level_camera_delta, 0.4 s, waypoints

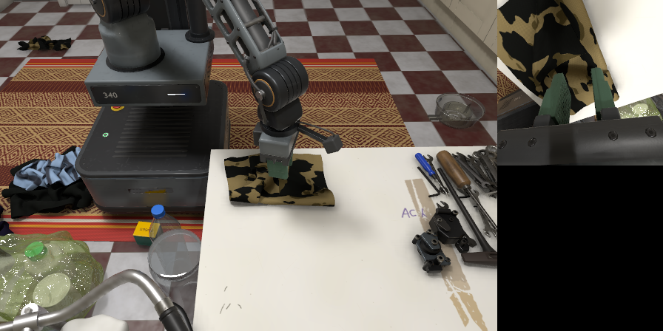R 58 491 462, 6 100 -3, -31 -1 -95, 28. Camera 983, -1 73 69, 100 1 0

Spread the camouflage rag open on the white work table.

R499499488503504507500
